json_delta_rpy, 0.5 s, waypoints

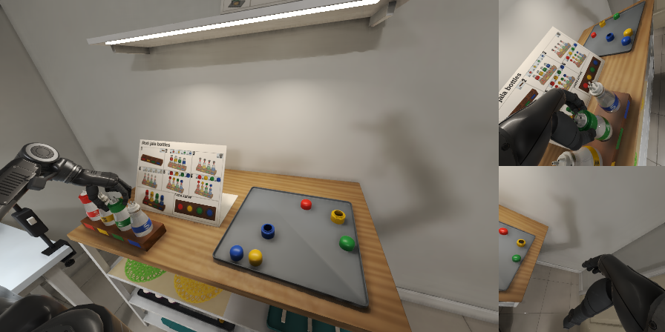R 446 -158 409, 0 0 -100, 100 0 0, 96, tips 15 -12 123, 21 106 124, 4 106 125, -13 107 122, -28 104 102. L 178 722 143, 3 0 -100, -93 36 -2, 36, tips 22 -21 124, 24 -72 125, 5 -72 124, -10 -43 56, -22 -42 50. Base. Camera 120 61 512, 65 58 -49, 63 -77 -7

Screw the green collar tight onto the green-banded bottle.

{"right": {"position": {"x": 0.0, "y": 0.4, "z": -0.2}, "thumb": {"thumb_x": 0.0, "thumb_y": 0.1, "thumb_z": 0.0}}, "left": {"position": {"x": -31.6, "y": -9.9, "z": -3.3}, "rotation": {"roll": 5.8, "pitch": -18.4, "yaw": 0.0}, "grip": 0.22, "thumb": {"thumb_x": 0.0, "thumb_y": -28.9, "thumb_z": -9.0}, "index": {"index_x": -2.2, "index_y": 14.4, "index_z": -3.4}, "middle": {"middle_x": 0.2, "middle_y": 12.5, "middle_z": -4.0}, "ring": {"ring_x": -0.1, "ring_y": 0.5, "ring_z": 0.1}, "little": {"little_x": 0.4, "little_y": 0.0, "little_z": -0.2}}, "base": {"forward": 0.0, "left": -0.1, "turn_left": 0.0}}
